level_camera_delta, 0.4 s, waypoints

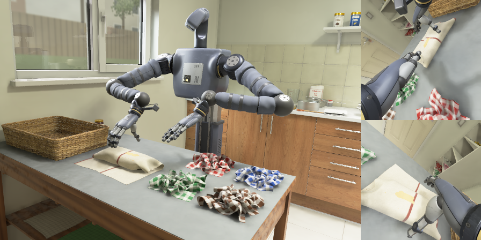R -224 367 1176, -2 100 -3, -57 -4 -82, 96, tips 14 -28 113, 21 122 114, 4 123 115, -13 123 111, -29 118 92. L 33 344 1177, -1 100 0, 90 1 43, 30, tips 56 -103 74, 27 -143 97, 5 -153 102, -17 -142 101, -40 -122 85. Base. Camera 463, 1 21 98, 100 -4 0

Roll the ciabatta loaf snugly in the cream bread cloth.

R502541498499500500500t501500499i500500500m500500500r500500500l500502499 L508496494501501498499t500500500m500500500r499497496l499501501 B500500500
